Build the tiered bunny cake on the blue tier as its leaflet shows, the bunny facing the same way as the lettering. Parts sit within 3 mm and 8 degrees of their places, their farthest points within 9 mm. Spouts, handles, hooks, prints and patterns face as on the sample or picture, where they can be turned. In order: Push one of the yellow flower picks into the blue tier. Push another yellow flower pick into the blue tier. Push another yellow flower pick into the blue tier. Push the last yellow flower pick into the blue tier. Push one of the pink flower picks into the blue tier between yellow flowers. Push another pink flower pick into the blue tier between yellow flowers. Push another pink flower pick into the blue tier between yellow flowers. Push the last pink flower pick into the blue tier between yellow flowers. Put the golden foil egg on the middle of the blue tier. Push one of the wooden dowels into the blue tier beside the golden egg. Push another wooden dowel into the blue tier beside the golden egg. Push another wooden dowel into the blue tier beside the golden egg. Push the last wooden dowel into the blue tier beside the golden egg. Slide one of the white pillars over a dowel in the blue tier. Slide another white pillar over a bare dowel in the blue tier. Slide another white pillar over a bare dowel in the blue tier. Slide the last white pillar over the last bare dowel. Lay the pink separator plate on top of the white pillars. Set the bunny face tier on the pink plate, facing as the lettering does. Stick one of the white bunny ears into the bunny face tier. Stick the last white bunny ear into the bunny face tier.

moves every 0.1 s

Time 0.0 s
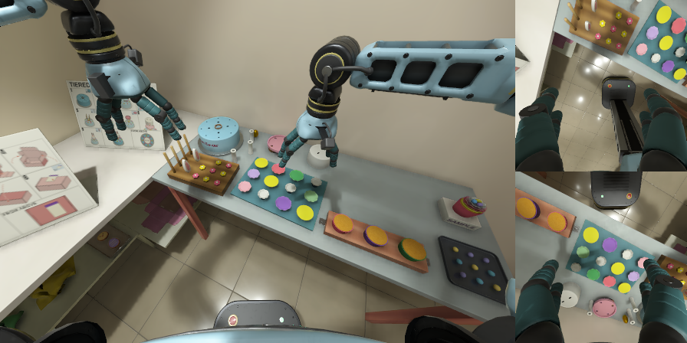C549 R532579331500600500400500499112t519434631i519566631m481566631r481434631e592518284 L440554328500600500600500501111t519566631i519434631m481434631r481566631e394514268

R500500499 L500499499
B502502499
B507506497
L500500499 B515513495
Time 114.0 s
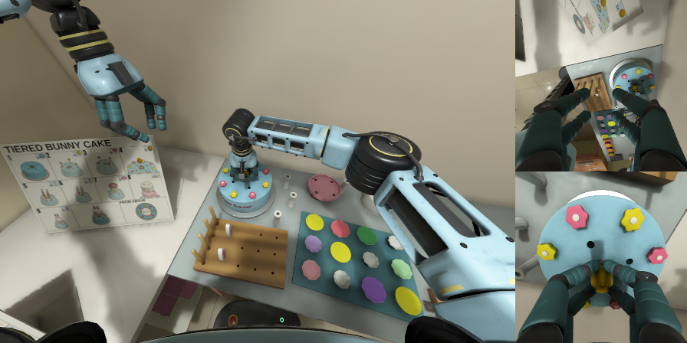C549 R488616348500599512400500499003t519491630i519511630m481512631r481488631e555556303 L440554327516598492545500589028t519523631i519478631m481478631r481523631e394513266

Rt500486501i500512500m500510500r500489500
R501499499500501500500t500484501i500514501m500512500r500487501
Ri500513501m500512500r500489501
R501497499i500507500m500506500
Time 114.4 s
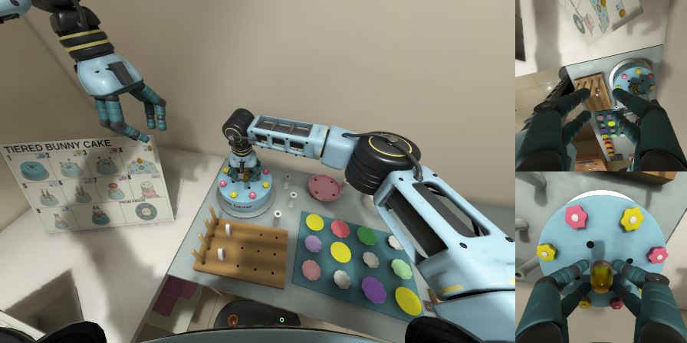C549 R488616348500599512400500500033t519476631i519524631m481524631r481476631e555556303 L440554327516598492545500589028t519523631i519478631m481478631r481523631e394513266

R501489499i500502500
R501479498500499500500r500499500e501488500
R500470496500498500500e500484501
R497466492500496500500e500483500
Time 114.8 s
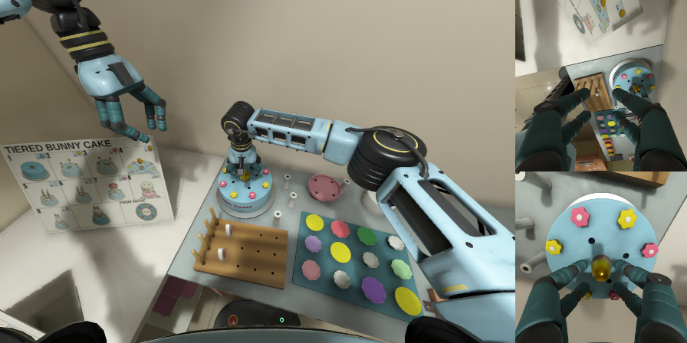C549 R488610348500599512400500499034t519475631i519525631m481525631r481475631e555553303 L440554327516598492545500589028t519523631i519478631m481478631r481523631e394513266

R489468482500492500500e499484499
R480470471501487501500
R472475460501482501500
R467479453502480501500
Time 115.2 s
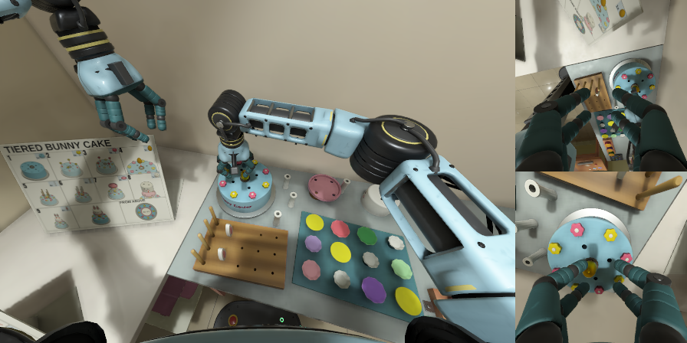C549 R481601339498599513401500485034t519475631i519525631m481525631r481475631e554548303 L440554327516598492545500589028t519523631i519478631m481478631r481523631e394513266

R465485450502478501500
R465490449502478501500
R466496450502478500500
R468501453502479500500
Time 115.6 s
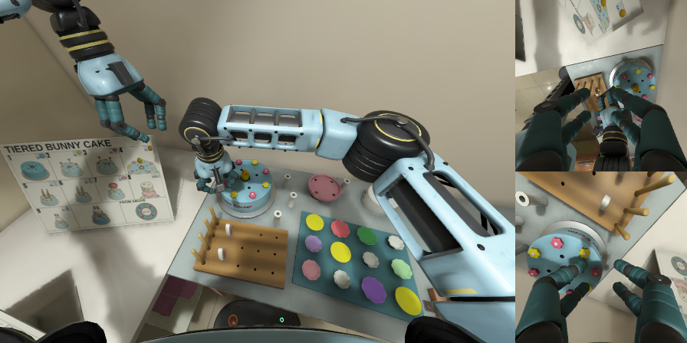C549 R470598323494599515408500461034t519475631i519525631m481525631r481475631e550546303 L440554327516598492545500589028t519523631i519478631m481478631r481523631e394513266

R474508462501483500500
R482512472501488501500
R490511484
R496506492500497501500
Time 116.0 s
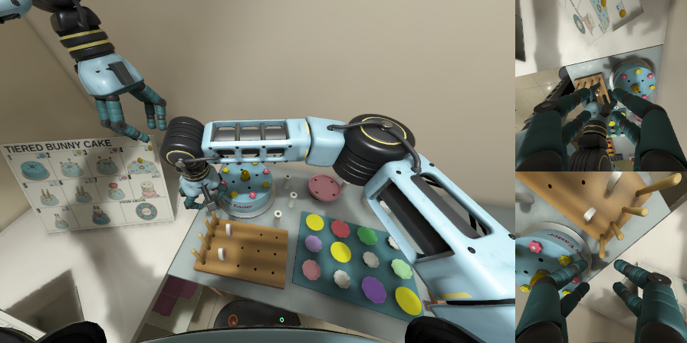C549 R464601315492598515414501450034t519475631i519525631m481525631r481475631e545547302 L440554327516598492545500589028t519523631i519478631m481478631r481523631e394513266

hold
hold
hold
R501506499t500505500i500496500m500495500r500505500
R502513500
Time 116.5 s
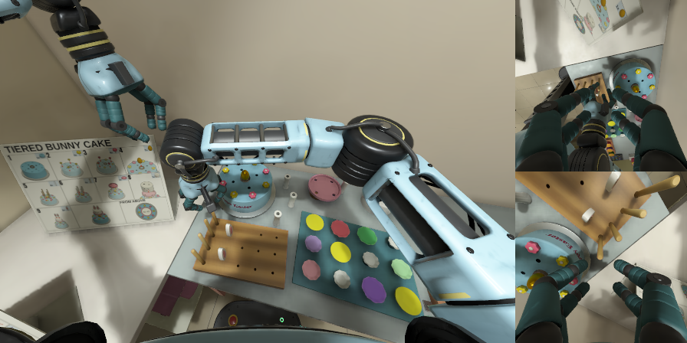C549 R463602315491598515414500449033t519476631i519524631m481524631r481476631e545547302 L440554327516598492545500589028t519523631i519478631m481478631r481523631e394513266

R502519500t500505500i500496500r500505500
R502519500t500505500i500496500m500495500r500505500
R501516499t500505500i500496500m500495500r500505500
R501511498t500505500i500496500m500495500r500505500
